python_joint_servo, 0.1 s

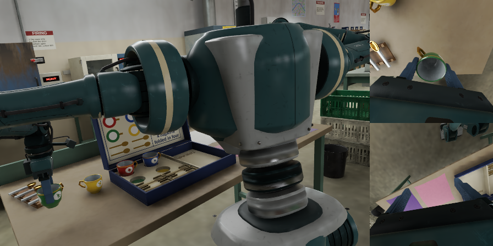R joints 150 87 -125 125 -73 108 -140, 305 -371 308, 0 0 -100, 0 100 0, 110. L joints 87 85 -104 104 -94 74 -71, 379 456 98, 1 0 -100, -100 2 -1, 63. Torso joints 419. Base. Camera -451 379 449, 88 -40 -24, -43 -90 -10
right.servo_j([2.617, 1.523, -2.188, 2.186, -1.279, 1.892, -2.446])
right.gripper.move(0.110)
left.servo_j([1.525, 1.475, -1.806, 1.811, -1.643, 1.291, -1.243])
left.gripper.move(0.063)
torso.move(0.419)
base.move(0.000, 0.000, 0.000)

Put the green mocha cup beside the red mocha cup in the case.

right.servo_j([2.617, 1.523, -2.189, 2.185, -1.279, 1.892, -2.447])
left.servo_j([1.537, 1.447, -1.784, 1.845, -1.643, 1.326, -1.217])
left.gripper.move(0.055)
